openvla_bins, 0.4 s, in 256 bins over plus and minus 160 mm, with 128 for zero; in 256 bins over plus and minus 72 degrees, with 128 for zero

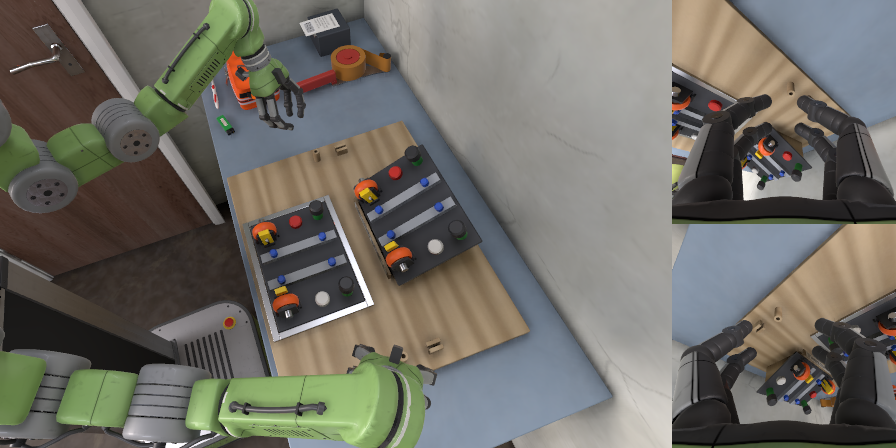R 93 245 647, 18 21 96, -93 -27 24, 69, tips 18 -43 146, 18 42 146, -18 43 147, -18 -43 146. L -114 -257 947, 34 59 73, 51 -77 39, 27, tips 18 22 147, 18 -22 147, -18 -22 146, -18 21 147. Base. Camera 856, -8 -49 -87

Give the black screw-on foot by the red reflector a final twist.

128 127 128 128 128 128 140 128 128 128 128 128 128 128 128 128 128 128 128 128 128 128 128 128 128 56 128 128 128 128 128 128 128 128 128 128 128 128 128 128 128
